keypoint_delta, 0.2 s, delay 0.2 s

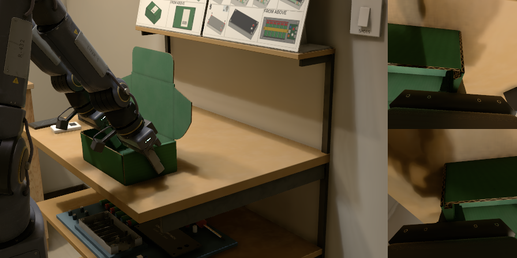R -103 480 1231, 40 87 28, -58 0 81, 10. L -229 476 1411, 41 86 30, -59 0 81, 9. Base. Camera 1287, -1 30 95, 100 3 0

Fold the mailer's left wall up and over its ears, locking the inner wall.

R498515498512497493496497516 L500518498503502495497502502 B500500500
